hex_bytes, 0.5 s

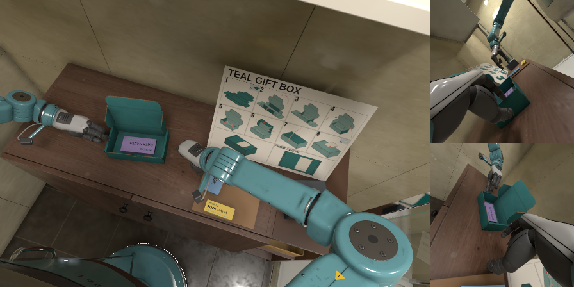R -14 692 264, -2 100 5, -67 -5 74, 39, tips 15 9 124, 15 84 125, 7 43 74. L -300 742 353, 51 85 -6, -85 52 12, 13, tips 15 -27 125, 15 -66 126, 7 -43 74. Base. Camera 797, 8 90 43, 100 -8 0

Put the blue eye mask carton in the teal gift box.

6005778FA872835425980800800800800800800800800800800800800800800800FFF800800800800800800800800800800800800
